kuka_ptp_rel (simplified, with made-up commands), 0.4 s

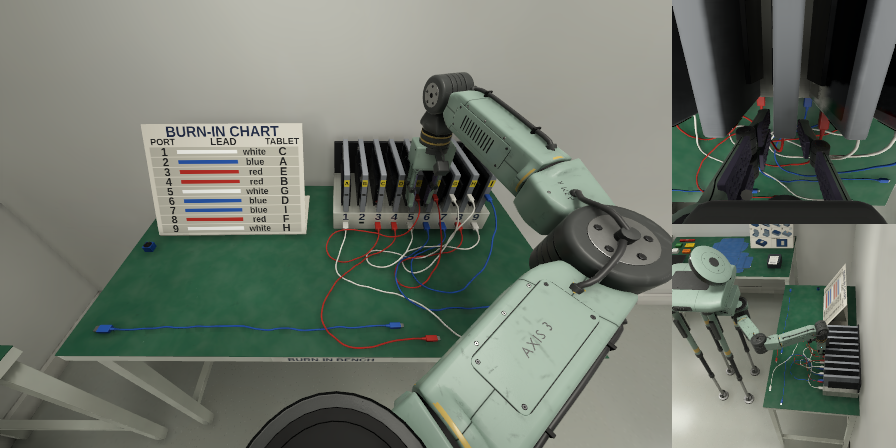R joints 61 103 -83 77 101 -99 17, 776 -210 939, 0 0 -100, 2 -100 0, 33. Torso joints 618. Base. Head 0 43. Camera 238 0 1352, 73 0 -69, 0 -100 0

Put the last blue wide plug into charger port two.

PTP_REL {A1 1.40, A2 1.36, A3 2.39, A4 2.99, A5 1.53, A6 -1.91, A7 1.06}
